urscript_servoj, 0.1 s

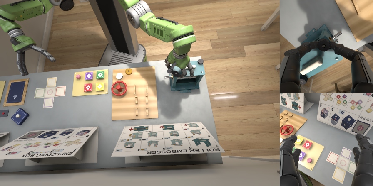R joints -2 -25 67 80 63 -97 79, 567 -44 266, 55 56 -62, 74 -67 5, 126, tips 18 -74 147, 18 74 147, -18 74 147, -18 -74 147. L joints 55 17 37 63 110 159 128, 369 608 173, 0 1 -100, -31 -95 -1, 20, tips 19 12 144, 18 -24 146, -18 -74 147, -18 74 147. Torso joints 760. Base. Camera 762 632 918, -29 -21 -94, -31 94 -12
servoj([-0.0315, -0.4387, 1.1653, 1.3977, 1.0947, -1.6898, 1.3863]) # right
rq_move(0) # right
set_thumb([0.018, -0.074, 0.147]) # right
set_index([0.018, 0.074, 0.147]) # right
set_middle([-0.018, 0.074, 0.147]) # right
set_ring([-0.018, -0.074, 0.147]) # right
servoj([0.9553, 0.3042, 0.6481, 1.0979, 1.9172, 2.7773, 2.2261]) # left
rq_move(215) # left
set_thumb([0.019, 0.012, 0.144]) # left
set_index([0.018, -0.024, 0.146]) # left
set_middle([-0.018, -0.074, 0.147]) # left
set_ring([-0.018, 0.074, 0.147]) # left
set_torso([0.760])
set_base([0.000, 0.000, 0.0000])

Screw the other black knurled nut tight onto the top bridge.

servoj([-0.0302, -0.4391, 1.1655, 1.3969, 1.0963, -1.6905, 1.3858]) # right
servoj([0.9617, 0.3079, 0.6768, 1.0542, 1.9466, 2.7528, 2.0703]) # left
rq_move(246) # left
set_thumb([0.019, -0.014, 0.127]) # left
set_index([0.018, 0.004, 0.136]) # left
set_middle([-0.018, -0.073, 0.147]) # left
set_base([0.000, 0.000, 0.0001])
